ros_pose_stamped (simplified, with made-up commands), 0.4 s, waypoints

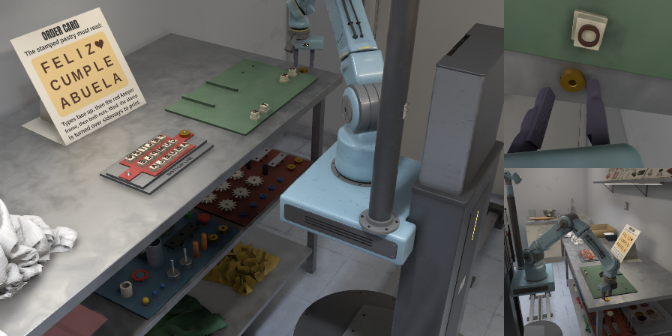R 477 -398 880, 0 1 -100, 91 41 0, 38. Base. Camera -457 1304 1739, 46 -70 -55, -84 -54 -1
pose: {position: {x: 0.4771, y: -0.3985, z: 0.8800}, orientation: {x: -0.541, y: -0.841, z: -0.003, w: 0.001}}
gripper: {position: 0.0381}
base: {forward: 0.0000, left: 0.0000, turn_left: 0.000}

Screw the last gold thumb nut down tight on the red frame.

pose: {position: {x: 0.4746, y: -0.3999, z: 0.8646}, orientation: {x: -0.542, y: -0.840, z: -0.004, w: 0.002}}
gripper: {position: 0.0353}
base: {forward: 0.0000, left: 0.0001, turn_left: 0.000}
